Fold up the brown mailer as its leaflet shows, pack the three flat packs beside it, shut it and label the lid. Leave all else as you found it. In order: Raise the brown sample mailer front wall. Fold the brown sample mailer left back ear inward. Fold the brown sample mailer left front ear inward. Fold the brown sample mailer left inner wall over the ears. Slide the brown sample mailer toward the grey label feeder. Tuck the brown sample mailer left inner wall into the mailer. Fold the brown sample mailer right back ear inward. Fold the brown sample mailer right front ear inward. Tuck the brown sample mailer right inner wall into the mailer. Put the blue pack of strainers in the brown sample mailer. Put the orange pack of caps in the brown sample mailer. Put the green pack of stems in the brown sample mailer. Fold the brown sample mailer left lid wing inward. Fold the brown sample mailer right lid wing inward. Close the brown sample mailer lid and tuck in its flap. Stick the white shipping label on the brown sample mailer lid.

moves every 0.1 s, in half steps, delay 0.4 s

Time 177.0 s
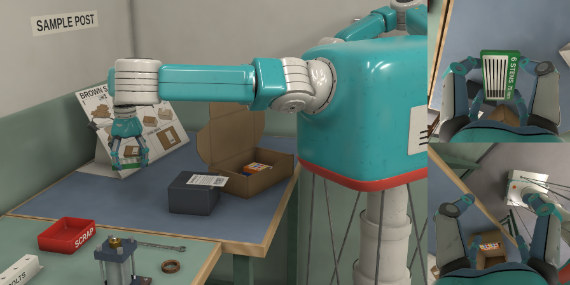C517 R587597623500600500483500401101t500443623i558500623m500557623r443500623e652518647 L439605563500600500415500553077t500547623i542500623m500457623r455500623e459539494

Li484502497m498515498r517502497
Li484502497m498515498r517502497
Li484502497m498515498r517502497
Li484502497m498515498r517502497
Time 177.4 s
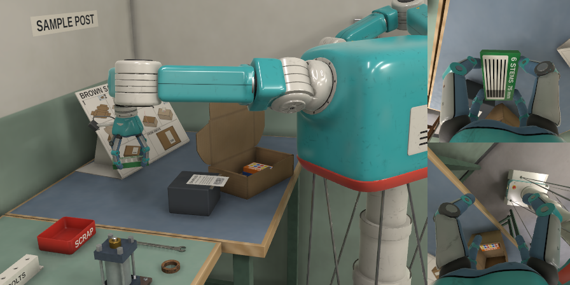C517 R588597623500600500482500402101t500443623i558500623m500557623r443500623e653518647 L439605564500600500416500554077t500547623i542500623m500457623r455500623e459539495

Li484502497m498515498r517502497 B499500502
Li485502497m498515498r517502497 B496500511
Li485502497m498515498r517503497 B491500528
L502496494i485502497m498515498r517503497 B485500547
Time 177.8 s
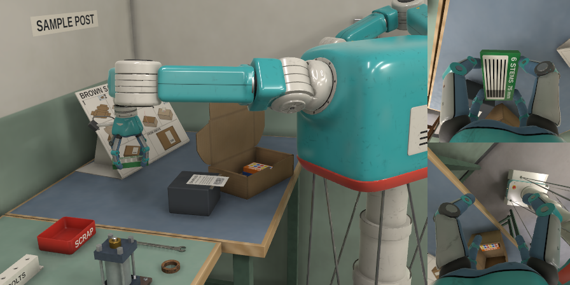C517 R588597623500600500482500402101t500443623i558500623m500557623r443500623e653518647 L439605565500600500416500554077t500547623i542500623m500457623r455500623e459539496

R502496494 Li485503497m498515498r517503497 B480500565
L502496494i485503497m497515498r517503497 B478501573
R497498501 Li485503497m497515498r517503497 B479502577
Li485503497m497515498r517503497 B482504573
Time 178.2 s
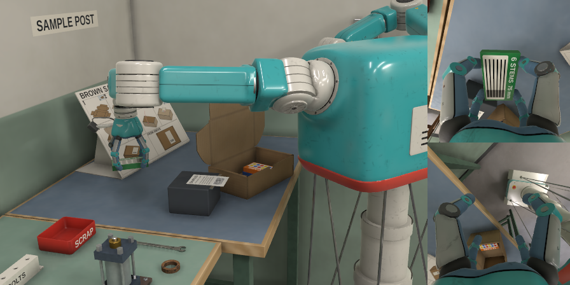C517 R587597622500600500484500401101t500443623i558500623m500557623r443500623e652518646 L440605560500600500415500552077t500547623i541500623m500457623r455500623e461539491

Li485503497m497515498r517503497 B486505560
R502498501 Li485503497m497514498r517503497 B491507540
Li485503497m497514498r517503497
R501500503 L498500503i485503497m497514498r517503497
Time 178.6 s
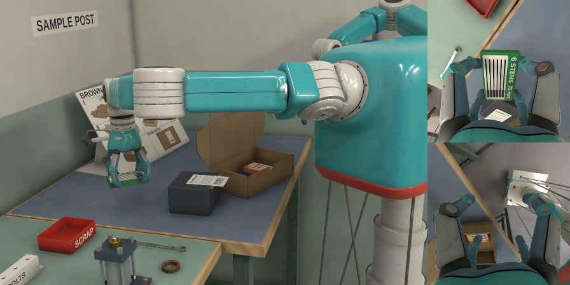C517 R580597611500600500499500400101t500443623i558500623m500557623r443500623e639518646 L443605528500600500408500539077t500547623i541500623m500457623r455500623e474539464

L499498504i485503497m497514498r517503497
Li485503497m497514498r517503497
Li485503497m497514498r517503497
Li485503497m497514498r517503497
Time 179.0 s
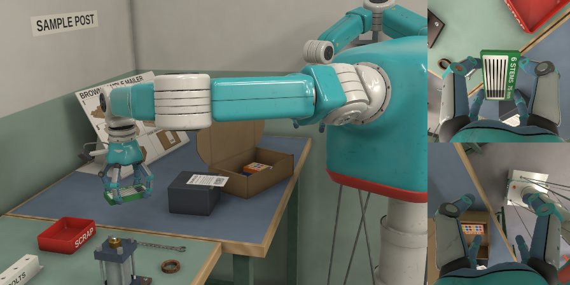C517 R573596606500600500510500400101t500443623i558500623m500557623r443500623e628518646 L446605508500600500404500529077t500547623i541500623m500457623r455500623e484539448

Li485503497m497514498r517503497
R503496499 Li485503497m497514498r517503497
Li485503497m497514498r517503497
Li485503497m497514498r517503497 B500500500
